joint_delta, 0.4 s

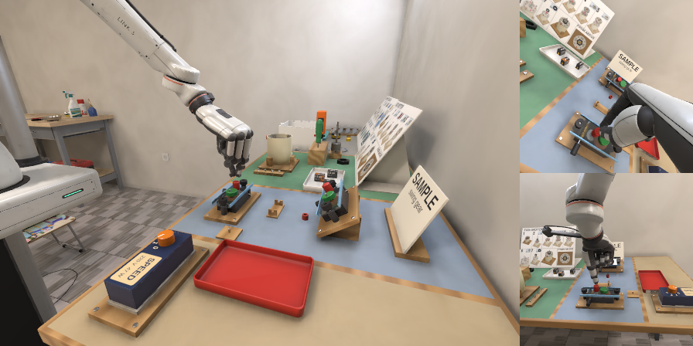R joints -48 19 119 -71 35 91, 502 362 110, 0 0 -100, 100 0 0, 0, tips 19 59 176, 24 73 178, 9 64 89, -14 61 79, -32 60 72. Torso joints 559. Base. Camera 799 -226 340, -33 88 -34, 94 34 -3

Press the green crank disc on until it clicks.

R517489527475480525500t502500499i501500500m500499503r500500502l501499502 B500500500
